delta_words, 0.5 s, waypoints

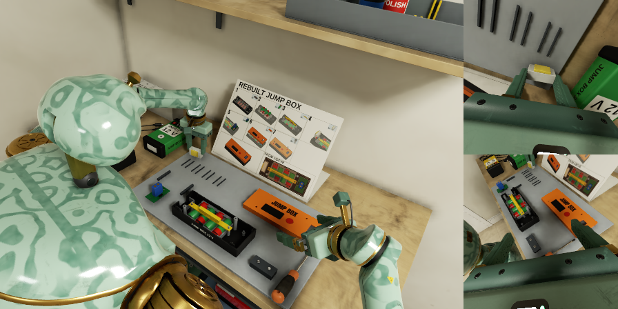R 197 607 513, -39 58 71, 88 1 48, 110. L -95 759 1011, 0 100 0, -89 0 46, 49. Base. Camera 804, 3 61 79, 100 -5 0

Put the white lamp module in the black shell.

R right 0 L up 17 tipaway 0 close 8 B500500500
